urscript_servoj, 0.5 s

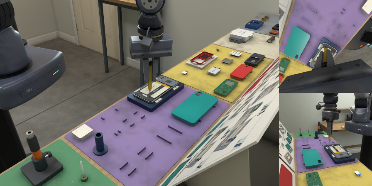R joints -15 42 88 0 49 -106, 504 117 101, 0 0 -100, -86 -52 0, 11. Torso joints 545. Base. Camera 713 -456 449, -33 77 -55, 92 38 -1
servoj([-0.2587, 0.7399, 1.5431, -0.0040, 0.8555, -1.8522])
rq_move(229)
set_torso([0.545])
set_base([0.000, 0.000, 0.0000])

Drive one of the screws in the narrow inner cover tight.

servoj([-0.2541, 0.7374, 1.5499, -0.0014, 0.8519, -2.8149])
rq_move(255)
